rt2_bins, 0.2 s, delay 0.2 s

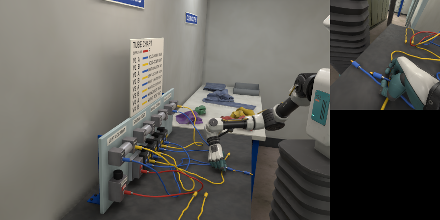R 265 -378 841, -42 15 -90, 34 94 0, 10, tips 18 29 106, 18 65 108, 6 43 74, -10 40 66, -22 39 59. Base. Camera 678 932 1510, -7 -96 -26, -100 6 3

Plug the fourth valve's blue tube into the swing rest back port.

0 126 124 129 128 128 128 229 128 128 128 128 128 128 128 128 128 128 128 128 128 128 128 128 128 128
